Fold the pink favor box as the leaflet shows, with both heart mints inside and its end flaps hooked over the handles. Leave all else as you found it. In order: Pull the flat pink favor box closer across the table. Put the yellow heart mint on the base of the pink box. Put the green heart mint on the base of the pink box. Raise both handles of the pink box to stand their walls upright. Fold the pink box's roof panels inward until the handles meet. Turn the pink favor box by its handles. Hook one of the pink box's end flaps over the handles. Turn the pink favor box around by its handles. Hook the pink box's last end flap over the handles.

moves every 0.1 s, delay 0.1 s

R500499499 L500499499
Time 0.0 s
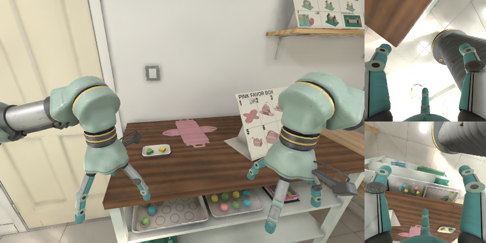C523 R555582318500600499401500512142t500418647i571541647m429541647e615544289 L457585325500600500599500488142t500582647i571459647m429459647e391541306 E507524

R500497499 L500497499
R500493499e499494501 L500493499e501495501
R500486499e499488501 L500486499e501488501
R500478498e499480501 L500478499e501480501
R500471498e499473501 L500471498e501473501
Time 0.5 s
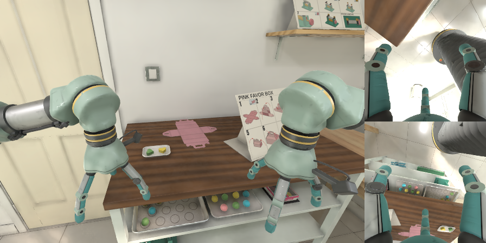C523 R555582318500600499401500512142t500418647i571541647m429541647e615543289 L457584325500600500599500488142t500582647i571459647m429459647e392541306 E507524

R500464498e499467500 L500464498e502468500
R500466499e499469500 L500466498e502469501
R500468499e499470501 L500468499e502470501
R500469499e499471501 L500468499e501470501
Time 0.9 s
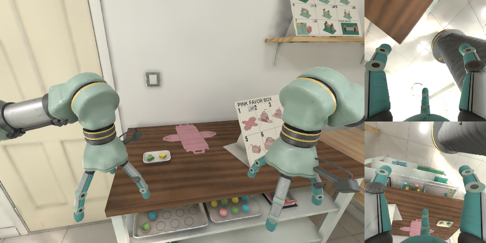C523 R555580318500600499401500512142t500418647i571541647m429541647e615542289 L457583325500600500599500488142t500582647i571459647m429459647e392540306 E507524

R500468499e499470501 L500468499e501470501
R500469499e499471501 L500469499e501470501
R500470499e499471501 L501470499e501471501
R500470499e499472501 L500470499e501471501
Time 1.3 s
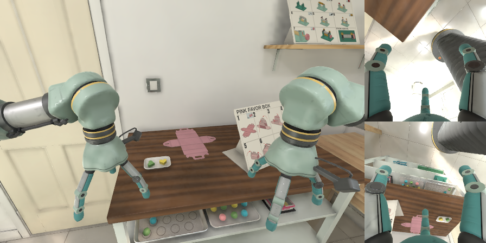C523 R555580318500600499401500512142t500418647i571541647m429541647e615542289 L457583325500600500599500488142t500582647i571459647m429459647e392540306 E507524

R500470499e499471501 L500469499e501471501
R500470499e500471501 L500470499e501471501
R500469498e500471501 L500469499e501471501
R500470498e500471501 L500470498e501471502
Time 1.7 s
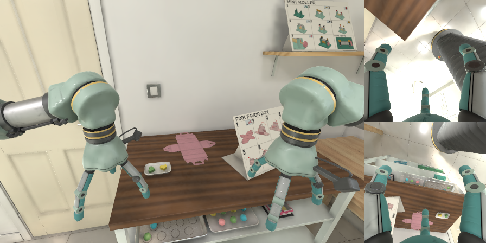C523 R555580318500600499401500512142t500418647i571541647m429541647e615542289 L457583325500600500599500488142t500582647i571459647m429459647e392540306 E507524

R500468498e500470501 L500468498e501470501
R500469499e500470501 L500468498e501470501
R500472499e500472501 L500472499e501472502
R500478499e500478501 L500478499e501478502
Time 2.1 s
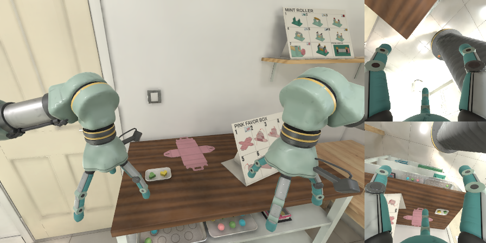C523 R555581318500600499401500512142t500418647i571541647m429541647e615543289 L457583325500600500599500488142t500582647i571459647m429459647e392540306 E507524

Le501486502
hold
hold
hold
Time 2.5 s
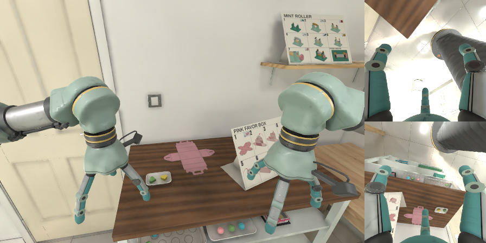C523 R555582318500600499401500512142t500418647i571541647m429541647e615544289 L457585325500600500599500488142t500582647i571459647m429459647e391542306 E507524

hold
B501501498
B506503489
B513507477
B520511463
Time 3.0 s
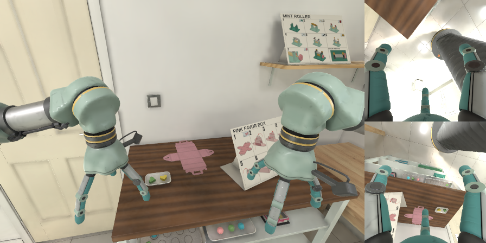C523 R555582318500600500401500512142t500418647i571541647m429541647e616544290 L457585325500600500599500488142t500582647i571459647m429459647e392542309 E507524

L500500503 B527514451
B533517440
B538519432
B542520425
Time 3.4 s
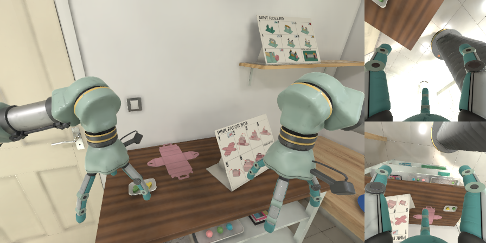C523 R555582319500600499401500512142t500418647i571541647m429541647e616544289 L457585326500600500599500488142t500582647i571459647m429459647e393542312 E507524

B544521421
B545521419
B544521421
B543520424
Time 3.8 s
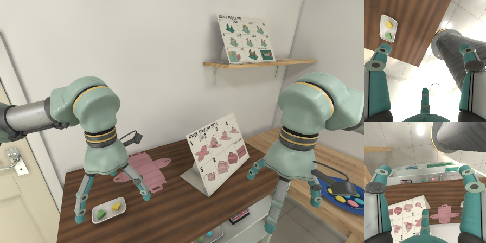C523 R555582318500600499401500512142t500418647i571541647m429541647e617544288 L457585325500600500599500488142t500582647i571459647m429459647e394541311 E507524

B539519429
B535517437
B529515447
B523512459
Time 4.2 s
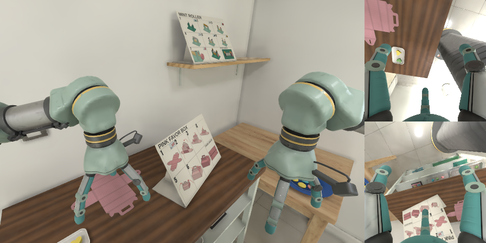C524 R555582317500600499401500512142t500418647i571541647m429541647e616544287 L457585324500600499599500488142t500582647i571459647m429459647e393541308 E507524

B515508471
R501498496 B508504485
hold
hold
